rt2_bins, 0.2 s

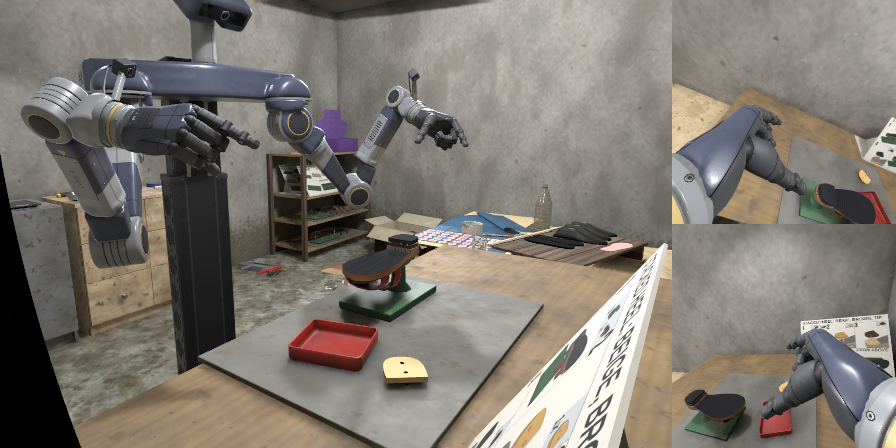R 560 -158 325, 8 82 -56, 92 16 36, 70, tips 15 -11 123, 15 104 124, 6 44 74, -10 40 66, -21 39 60. L 406 459 330, 57 -61 -56, -69 -72 8, 70, tips 15 11 123, 15 -104 124, 6 -43 74, -10 -40 66, -21 -39 60. Base. Camera 1175 -406 361, -80 56 -21, 58 82 -1

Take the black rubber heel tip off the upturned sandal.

0 122 153 119 122 134 130 113 128 132 127 128 123 128 128 128 128 128 128 128 128 128 128 134 116 115 140 134 116 113 128 124 127 128 133 128 128 128 128 128 128 128 128 128 128 128 128 128
